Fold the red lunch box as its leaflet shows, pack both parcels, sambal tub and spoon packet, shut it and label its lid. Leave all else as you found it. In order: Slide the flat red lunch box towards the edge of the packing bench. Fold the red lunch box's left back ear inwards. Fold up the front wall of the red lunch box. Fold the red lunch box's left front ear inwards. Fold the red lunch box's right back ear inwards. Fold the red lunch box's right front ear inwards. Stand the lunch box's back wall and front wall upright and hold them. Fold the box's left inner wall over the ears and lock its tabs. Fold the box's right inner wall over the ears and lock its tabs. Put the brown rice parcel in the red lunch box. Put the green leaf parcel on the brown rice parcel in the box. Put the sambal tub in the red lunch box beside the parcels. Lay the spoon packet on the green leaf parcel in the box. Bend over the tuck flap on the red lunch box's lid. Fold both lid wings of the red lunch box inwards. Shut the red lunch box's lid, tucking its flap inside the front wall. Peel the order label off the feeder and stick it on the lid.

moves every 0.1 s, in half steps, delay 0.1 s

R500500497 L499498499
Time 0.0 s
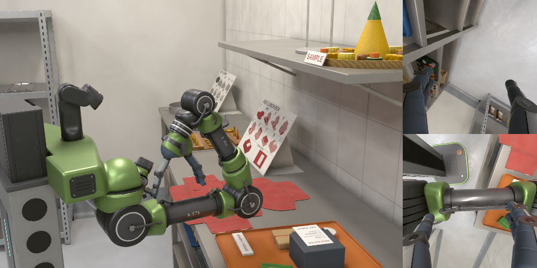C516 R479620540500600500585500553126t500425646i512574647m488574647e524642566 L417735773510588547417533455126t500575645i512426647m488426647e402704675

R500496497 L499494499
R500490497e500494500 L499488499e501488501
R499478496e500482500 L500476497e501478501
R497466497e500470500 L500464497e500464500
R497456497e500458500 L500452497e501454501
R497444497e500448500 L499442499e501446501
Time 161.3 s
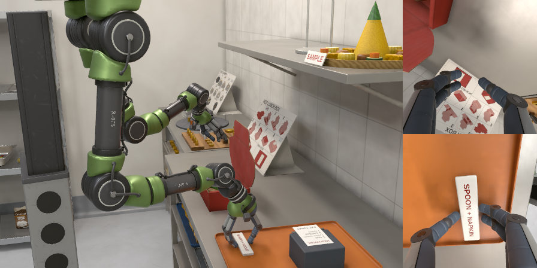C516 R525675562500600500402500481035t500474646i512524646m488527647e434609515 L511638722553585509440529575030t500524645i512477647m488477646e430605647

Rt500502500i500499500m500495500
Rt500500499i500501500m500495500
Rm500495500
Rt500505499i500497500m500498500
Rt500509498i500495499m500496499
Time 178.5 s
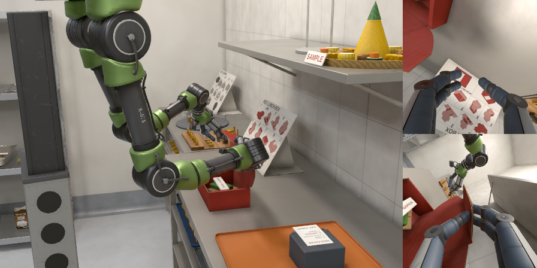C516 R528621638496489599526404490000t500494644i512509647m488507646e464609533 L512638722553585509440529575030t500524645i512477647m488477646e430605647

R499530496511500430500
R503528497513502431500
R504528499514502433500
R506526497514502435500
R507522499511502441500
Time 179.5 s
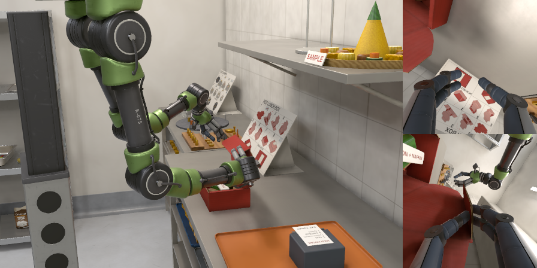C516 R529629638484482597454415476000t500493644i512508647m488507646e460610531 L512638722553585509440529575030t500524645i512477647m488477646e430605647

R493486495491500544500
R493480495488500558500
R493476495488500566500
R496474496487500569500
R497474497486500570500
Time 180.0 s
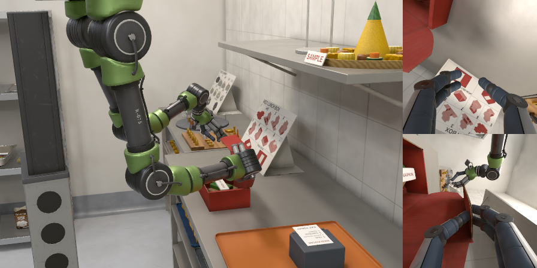C516 R528626637490484598485403483000t500493644i512508647m488507646e460610531 L512638722553585509440529575030t500524645i512477647m488477646e430605647

R500474497486500570500
R500476497488498566500
R500480497489498553500
R500484497491498538500
R500490497495500521500
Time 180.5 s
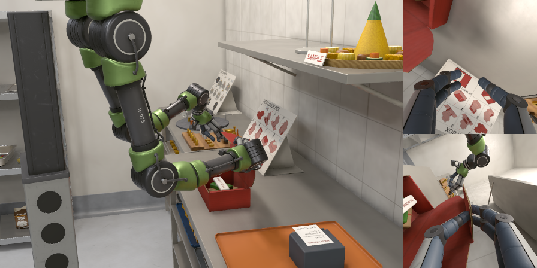C516 R528622638496490599530405492000t500493644i512507646m488507646e463609533 L512638722553585509440529575030t500524645i512477647m488477646e430605647

hold
hold
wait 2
Rt500509496i500490495m500492496
Rt500501500i500499500m500499500
Rt500499500i500501500m500502500
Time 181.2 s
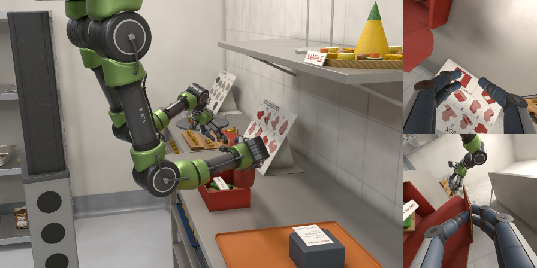C516 R529621638497491600536407493000t500493645i512508646m488507646e464609533 L512638722553585509440529575030t500524645i512477647m488477646e430605647

Rt500498500i500503500m500503500
Rt500496499i500503499m500504499
Rt500491500i500508500m500508500
Rt500483500i500516499m500516500
Rt500477501i500524499m500521501
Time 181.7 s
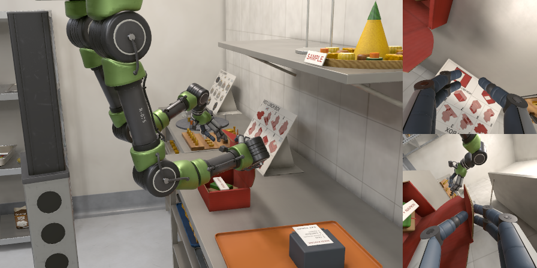C516 R529621637497491600536407493010t500486645i512514647m488513646e464609533 L512638722553585509440529575030t500524645i512477647m488477646e430605647

Rt500480500m500520500
Rt500487500i500513500
Rt500494500
hold
hold
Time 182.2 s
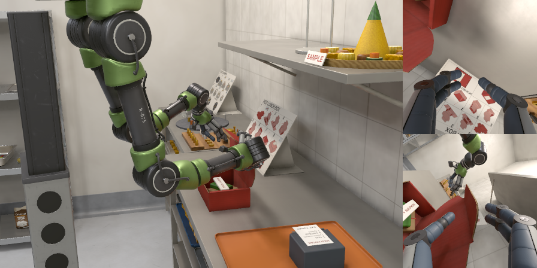C516 R529621637497491600536407493055t500463645i512536646m488536646e464609533 L512638722553585509440529575030t500524645i512477647m488477646e430605647

hold
R500500494
R499500487
R500500476
R499502463
R505498449501500501500
R515490443503502506500
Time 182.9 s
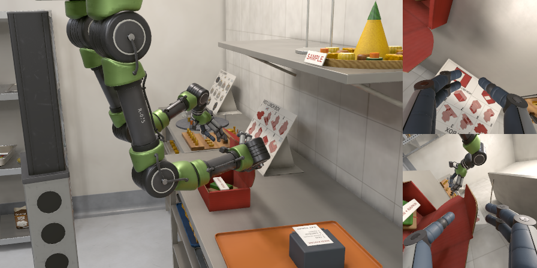C516 R529621635497491600536407493055t500463645i512536646m488536646e463609532 L512638722553585509440529575030t500524645i512477647m488477646e430605647

R535470443504508516500
R563444450507514529500
R586426461510518540500
R603418473511522547500
R607420477509522551500
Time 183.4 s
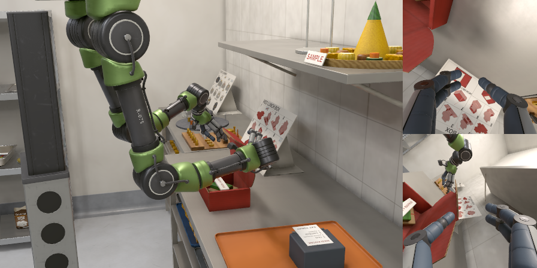C516 R538614624505488599548413487055t500463645i512536646m488536646e465609531 L511638721553585509440529575030t500524645i512477647m488477646e430605647

R606422479508520550500
R590430479507518543500
R564444484507514534500
R537464490506510521500
R517480495
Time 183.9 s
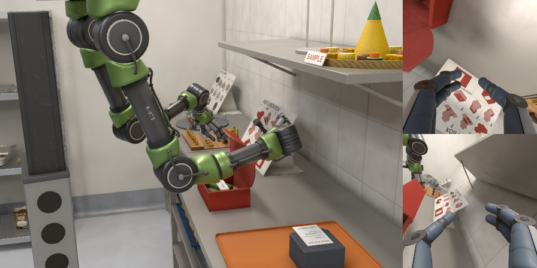C516 R558599620522488597570434475055t500463645i512536646m488536646e477606533 L512638722553585509440529575030t500524645i512477647m488477646e430605647

hold
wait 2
R499498499500500500500
hold
B499502499
B497510496
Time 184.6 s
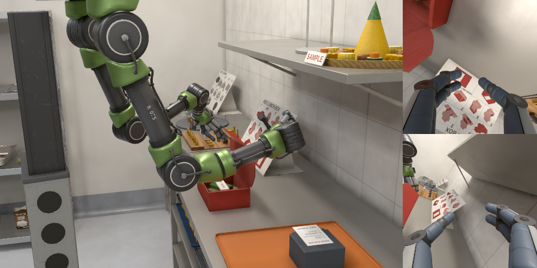C516 R561597620525487596573438472055t500463645i512536646m488536646e479605534 L512638722553585509440529575030t500524645i512477647m488477646e430605647

B493521492
R493498504 B490533488
B487542484
B484550481
B482556479
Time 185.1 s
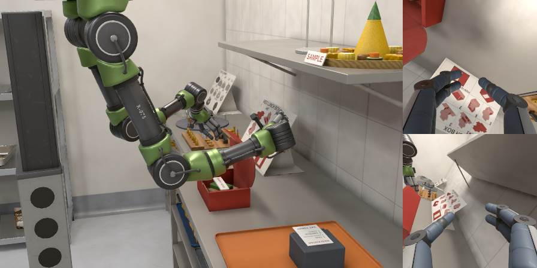C516 R555597624529487595572438470055t500463645i512536646m488536646e469605542 L509638728553585508443528577030t500524645i512477647m488477646e424605656

B481560478
B481562477
B481561477
B482558478
B484553480
